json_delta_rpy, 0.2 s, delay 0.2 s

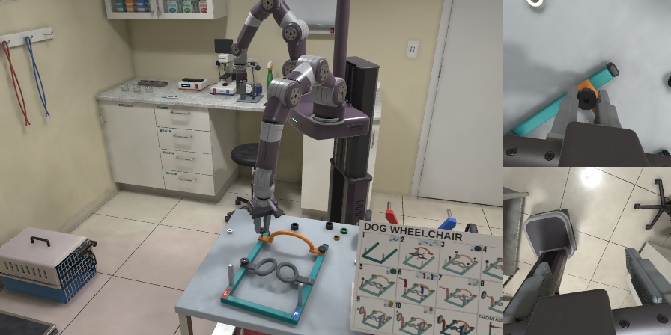R 280 -386 335, 0 0 -100, 0 -100 0, 94. L 372 385 68, 1 -15 -99, -99 -16 1, 24. Base. Camera 653 1548 898, -19 -88 -44, -97 22 -2

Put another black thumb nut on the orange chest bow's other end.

{"left": {"position": {"x": -0.2, "y": -0.1, "z": -5.2}, "grip": 0.00}}
